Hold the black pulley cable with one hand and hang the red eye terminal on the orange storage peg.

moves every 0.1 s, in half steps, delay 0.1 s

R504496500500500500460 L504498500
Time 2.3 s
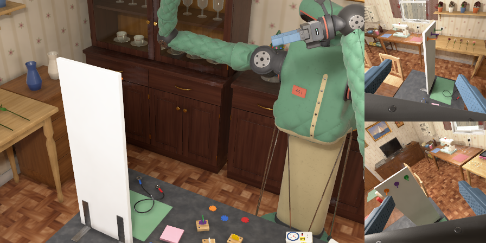C531 R461603674429530437440520577110e488691775 L565607533406532511520527594110e660705506

R505508498498500496460
R503526492498502490460
R502556484496504482460
R500580476495506474460
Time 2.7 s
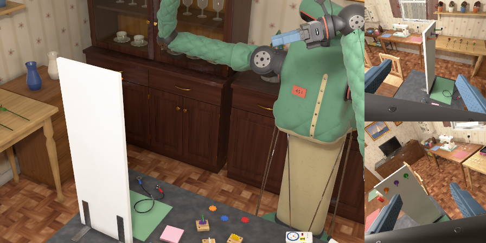C531 R461607672430533437441524577072e487693774 L565607533406532511520527594110e660705506

R500600470495508469474
R502608466494508468500
R505610467495508469500 L505496502
R508610468497510469500
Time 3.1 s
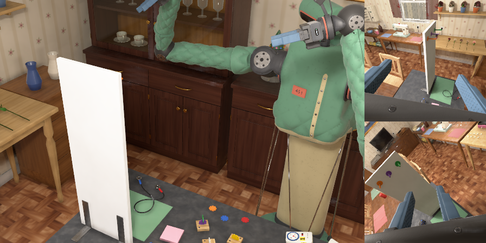C531 R460629666435545439452539579038e484706768 L565607533406532511520527594110e660705506

R510608469498510470500
R510608469498510470500
R509610467498510470500e507572481
R509612465500512470500e510564483
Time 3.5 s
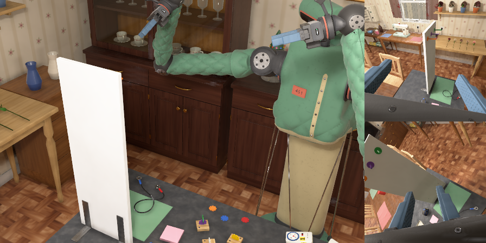C531 R461653659442557442468549581038e483723760 L565607533406532511520527594110e660705506

R511612466500512470500e512566482
R514608467500512471500
R515610469501514473500
R515610469501514473500
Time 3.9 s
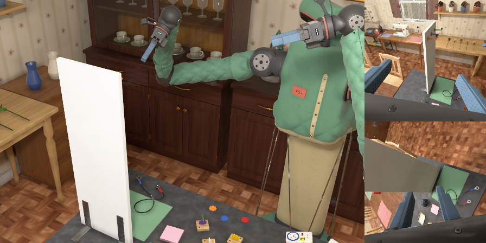C531 R463677652450568447486555583038e485737757 L565607533406532511520527594110e660705506

R517608468501514473500e521536513
R517608470504516474500e522494549
R518606472504516474500e520458574
R518608472504516474500e515460559
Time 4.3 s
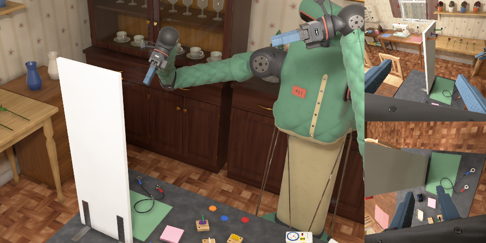C531 R465700645458578453506554584038e490745760 L565607533406532511520527594110e660705506

R518608472505516476500e509490525 L505498502
R517610470505518476500e505508502
R517610470505518476500
R518610472507520477500 L502498499
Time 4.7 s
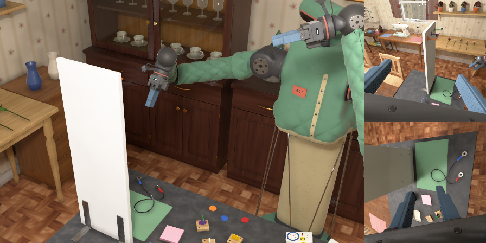C531 R469724639467586460526549583038e493743767 L565607533406532511520527594110e661705506

R520608476508520479500
R521606478506520480500
R521608478509520481500
R521608478509520481500 L505496502
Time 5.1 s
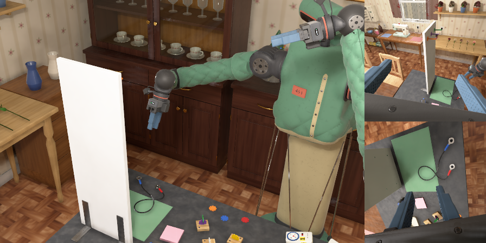C531 R472748633476592469545538580038e494747765 L565607533406532511520527594110e660705506

R519606478510520483500
R520612480510522483500
R517608484511522484500
R518610486512524484500
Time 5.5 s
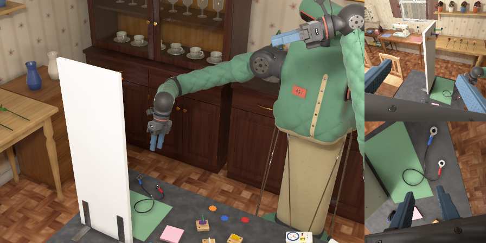C531 R475771629485597479561526575038e496756760 L565607533406532511520527594110e660705506

R517608488512524484500
R514602492513524485500
R513592494514526487500e510540463
R510574498514528487500e497516469
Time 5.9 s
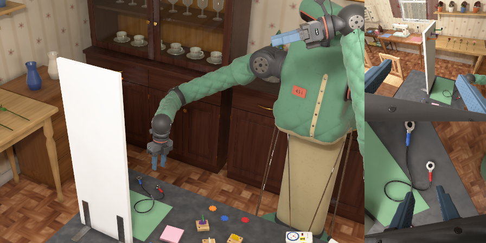C531 R478795626494599491576511564038e500767754 L565607533406532511520527594110e660705506

R505552502513524490500e495510474
R503536503510518493500
R505518502505512496500
R504506500
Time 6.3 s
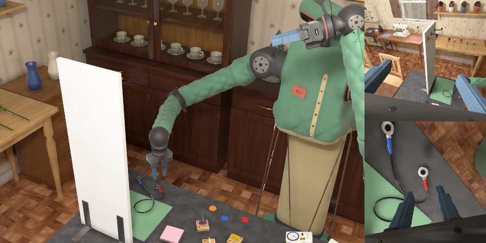C531 R479806626500600500585501552038e500770750 L565607533406532511520527594110e660705506

hold
R503496501
hold
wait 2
R503494503
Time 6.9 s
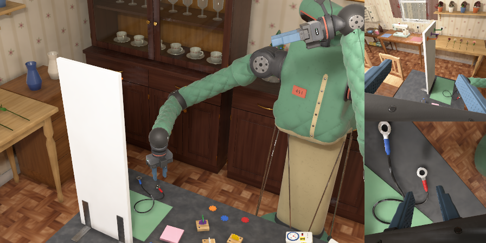C531 R479806626500600500586500551038e500771749 L565607533406532511520527594110e660705506

R503492503
hold
hold
R504500498
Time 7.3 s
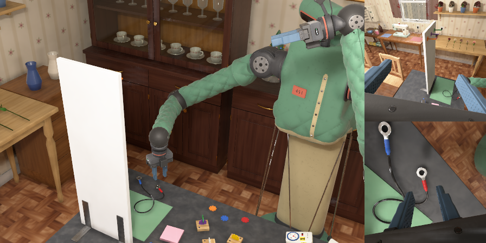C531 R479805626500600500586500551038e500771750 L565607533406532511520527594110e660705506

R504510494
R507520490
R508530488
R509538485501500502500
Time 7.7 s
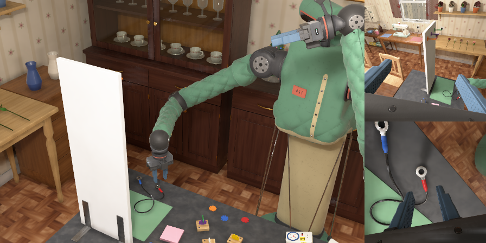C531 R480809625500600500586500551038e501772748 L565607533406532511520527594110e660705506

R507542486
R508544490
R506538493500502500500
R505530496
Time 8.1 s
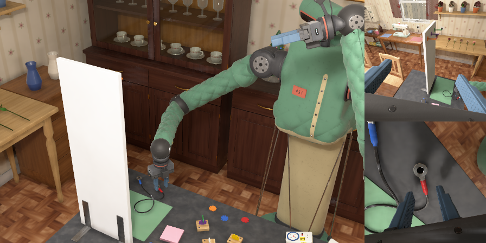C531 R481818622500600500586500551038e503776746 L565607533406532511520527594110e660705506

R502520499
R503514501
hold
hold
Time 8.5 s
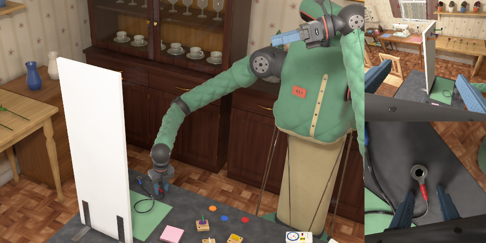C531 R481823622500600500586500550038e504778745 L565607533406532511520527594110e660704506

hold
R502496499500500500462
hold
hold
hold
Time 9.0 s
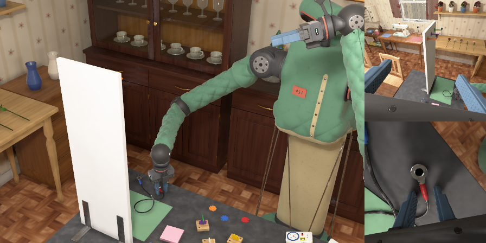C531 R481823621500600500586500550019e504778745 L565607533406532511520527594110e660705506

hold
hold
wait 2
R503484501 L496512506502500499460
R503468501500498500500 L488530512502500499460
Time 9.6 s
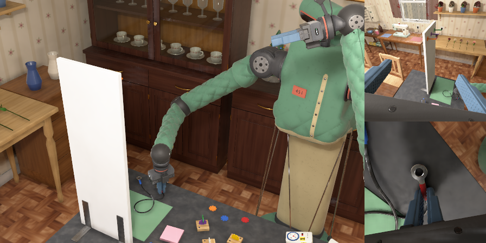C531 R481823621500600500586500550008e504778745 L565607533406532511520527594110e660704506

R499446498495490504500 L475552522504498498460
R497432493491480509500 L465568529505498498460e482558514
R495420489487470515500 L456580535505500496463e477568517
R495418485484462518500 L454584534505500496500e478568519
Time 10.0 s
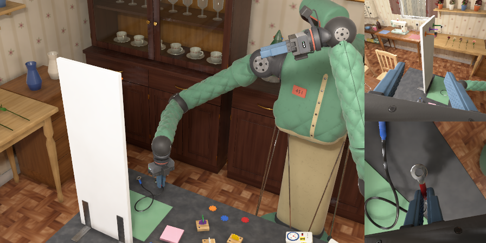C531 R480812620496600496581506559008e502774746 L558620538406533511519523595058e659712508

R494418481483456521500 L454586534505500498500e479572522
R489412476483456521500 L456582535505500498500e482570523
R490414474484456523500 L456586535505498498500e483570525
R490414472485456524500 L454588534505498496500e480572529
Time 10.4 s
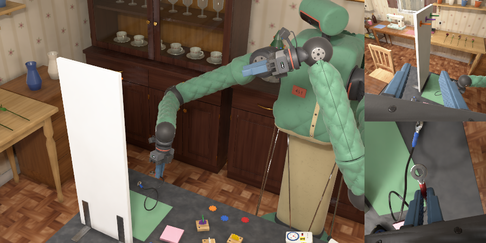C531 R478795616485597481558524578008e496765750 L548638545407535512520519596050e655725512

R490416472486456528500 L452586535505500496500e482564528
R488418473486458528500 L455586536505500498500e486564528
R489418470487458530500 L454588534505498498500e485566531
R487416466487460530500 L454584534505498498500e484562533
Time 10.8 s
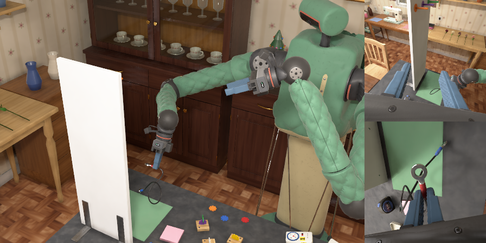C531 R475778610475591466524540588008e492756752 L537657552408537513519515597050e652739517

R489416466490460531500 L455584536505498498500e485562535
R489418466491460533500 L456584533505498498500e486560537
R488418464490460535500 L454588534503498497500e484558538
R487418462490462537500 L454586534503498497500
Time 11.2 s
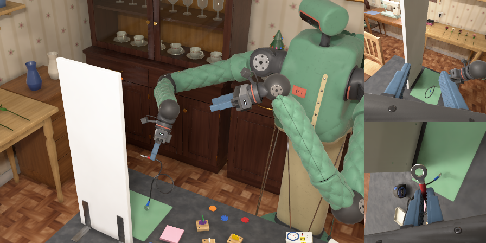C531 R472762602467581451488548587008e488748752 L526676559409538513518511598050e649751524

R485416463490464537500 L455586536505496498500
R487416462490466537500 L454586534505496498500
R487418462491466539500 L454586534504496498500
R487420462492468541500 L454584534504496498500e486554546
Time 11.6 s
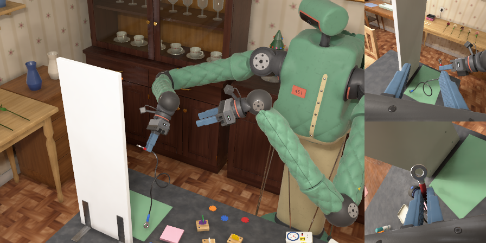C531 R469745594462568437454545577008e485743750 L515694566409540512516508598050e647763531

R486416460493468543500 L453586536505496498500e483556551
R487420462493470543500 L454584534505498498500e485550549
R489422461491472543500 L457582532504496498500
R490426463492474545500 L458576530504496498500
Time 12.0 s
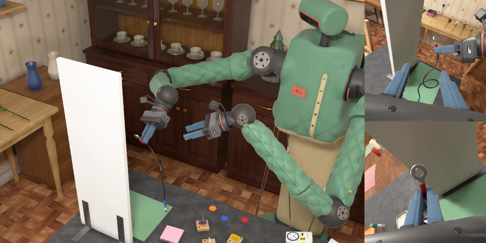C531 R465729586459553426426529561008e482739747 L505713573410541511514504599050e645773541

R492434468492476545500 L466564526504494500500
R493446475493478543500 L473550519504494500500
R496460482494484536500e497494497 L482538514504494498500
R500472489494490527500 L489520509502496499500
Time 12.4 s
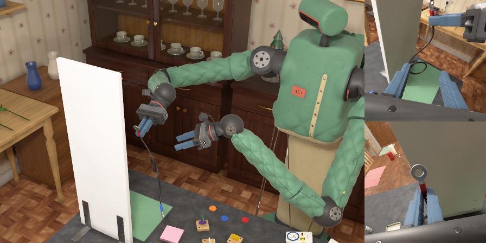C531 R463717579458536416412506547008e481737745 L497727578410542509510501600050e643781549

R502484495498494514500 L496508506502498499500
hold
hold
R504496500
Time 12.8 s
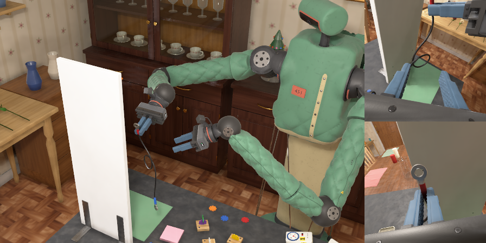C531 R462715578458531414410498543008e480736745 L496729578410542508508500600050e642783551

R504496500498500501500
hold
L505496502
L507494501
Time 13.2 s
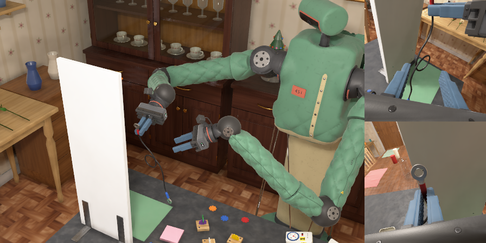C531 R462715578458530414410498543008e480736745 L496729578410542508508500600050e642783551

hold
hold
hold
hold
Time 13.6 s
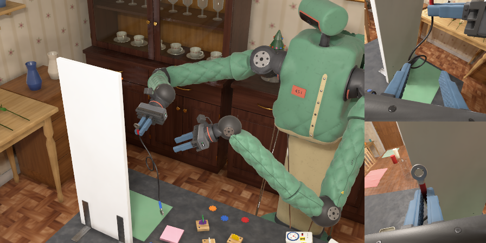C531 R462715578458530414410498543008e480736745 L496728578410542508508500600050e642783551

hold
hold
hold
hold
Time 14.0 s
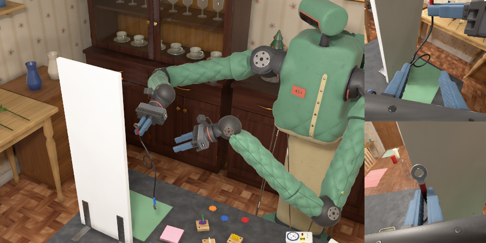C531 R462715578458530414410498543008e480736745 L496728578410542508508500600050e642783551

hold
hold
hold
hold
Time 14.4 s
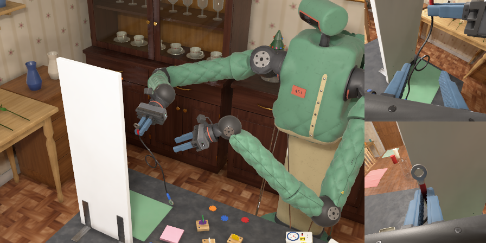C531 R462715578458530414410498543008e480736745 L496728578410542508508500600050e642783551

hold
hold
hold
hold
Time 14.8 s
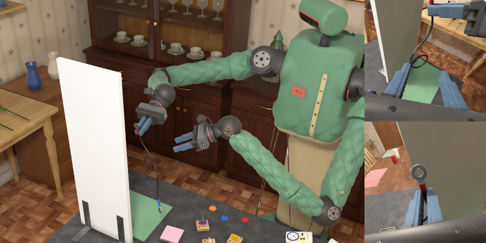C531 R462715578458530414410498543008e480736745 L496728578410542508508500600050e642783551

hold
hold
hold
hold
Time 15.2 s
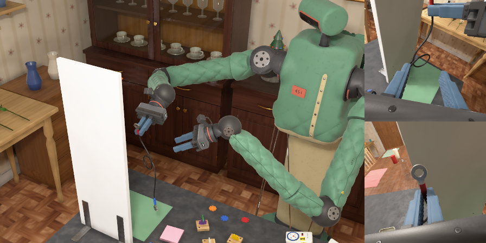C531 R462715578458530414410498543008e480736745 L496728578410542508508500600050e642783551

hold
hold
hold
hold
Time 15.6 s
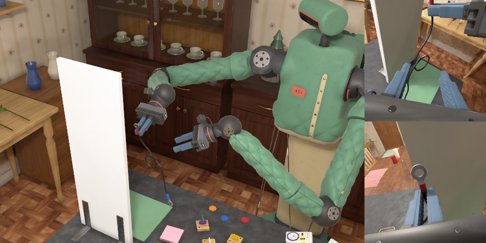C531 R462715578458530414410498543008e480736745 L496728578410542508508500600050e642783551

hold
hold
hold
hold
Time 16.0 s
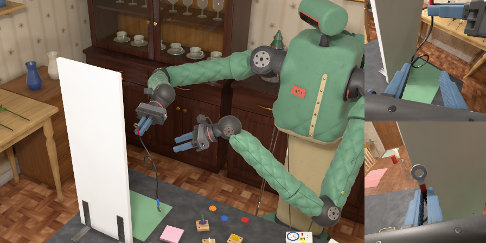C531 R462715578458530414410498543008e480736745 L496728578410542508508500600050e642783551

hold
hold
hold
hold
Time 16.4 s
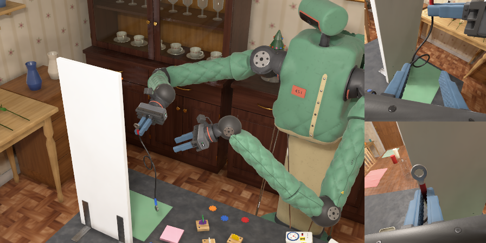C531 R462715578458530414410498543008e480736745 L496728578410542508508500600050e642783551

hold
hold
hold
hold
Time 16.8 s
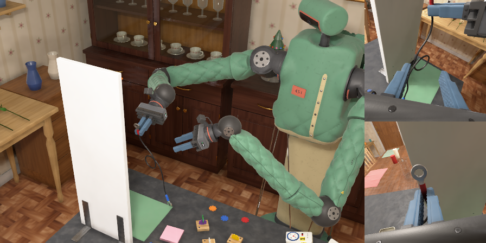C531 R462715578458530414410498543008e480736745 L496728578410542508508500600050e642783551

hold
hold
hold
hold
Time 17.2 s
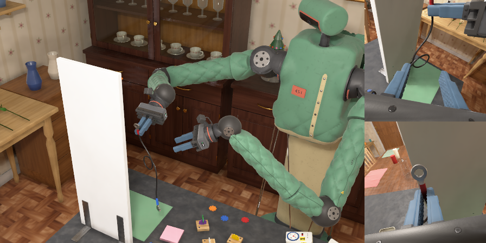C531 R462715578458530414410498543008e480736745 L496728578410542508508500600050e642783551

hold
hold
hold
hold
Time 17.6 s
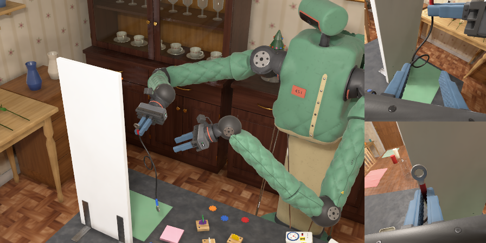C531 R462715578458530414410498543008e480736745 L496728578410542508508500600050e642783551

hold
hold
hold
hold
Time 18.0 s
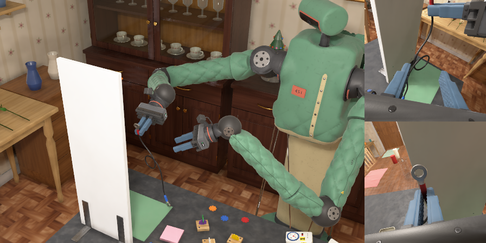C531 R462715578458530414410498543008e480736745 L496728578410542508508500600050e642783551

hold
hold
hold
hold
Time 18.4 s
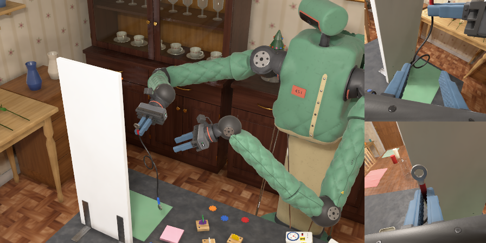C531 R462715578458530414410498543008e480736745 L496728578410542508508500600050e642783551

hold
hold
hold
hold
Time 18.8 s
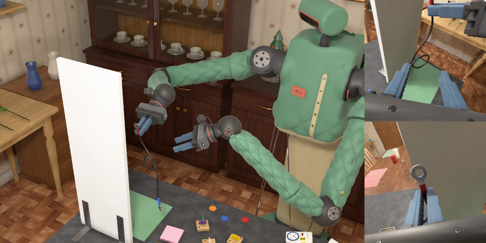C531 R462715578458530414410498543008e480736745 L496728578410542508508500600050e642783551

hold
hold
hold
hold
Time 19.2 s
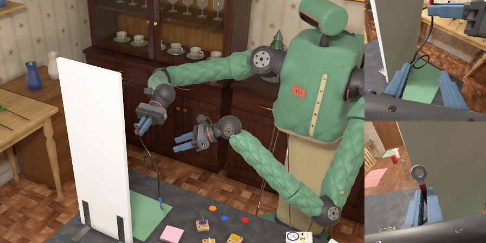C531 R462715578458530414410498543008e480736745 L496728578410542508508500600050e642783551

hold
hold
L488498497495504498490
L473500493490508493500
L458502490485514491500
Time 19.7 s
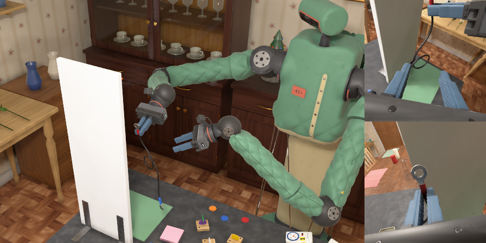C531 R462715578458530414410498543008e480736745 L495729578410543508509501600050e642782550

L451504489482518488500
L449506490479522487500
L451508493479524487500
L453512497480524489500
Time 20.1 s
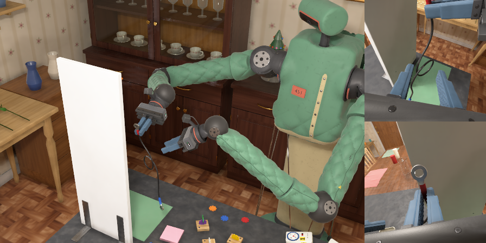C531 R462715578458530414410498543008e480736745 L485730576415551513522512597040e635770545

L452516502483524490500
L457516506486520493500
L464514507489516494500
L475512507
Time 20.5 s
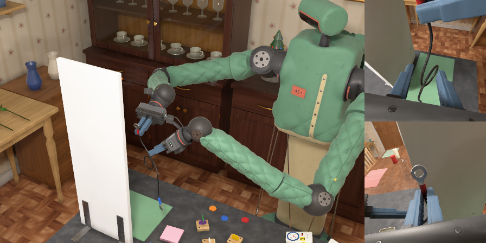C531 R462715578458530414410498543008e480736745 L474734576422559520539522589040e627759542

L485508507
hold
hold
hold
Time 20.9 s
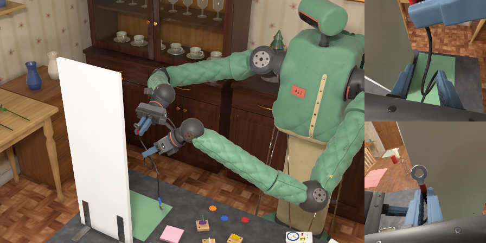C531 R462715578458530414410498543008e480736745 L470737577424561521543524587040e624757544

L503496501500500500460
hold
hold
hold
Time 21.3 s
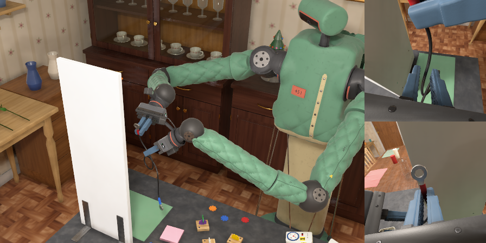C531 R462715578458530414410498543008e480736745 L470737577424561521543524587008e624757544

hold
hold
hold
hold
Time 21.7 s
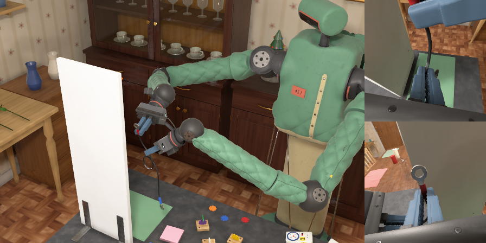C531 R462715578458530414410498543008e480736745 L470737577424561521543524587004e624757544

hold
hold
hold
hold
